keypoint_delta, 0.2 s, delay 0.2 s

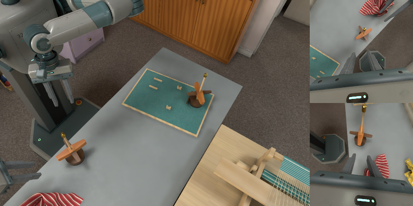R -400 856 283, 42 83 37, 66 0 -75, 44. L -302 716 502, 5 99 -15, -96 0 -29, 45. Base. Camera 998, 5 82 58, 100 -6 0

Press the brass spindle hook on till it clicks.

R500500499499501501499501501 L499499511500501503500501503 B500500500
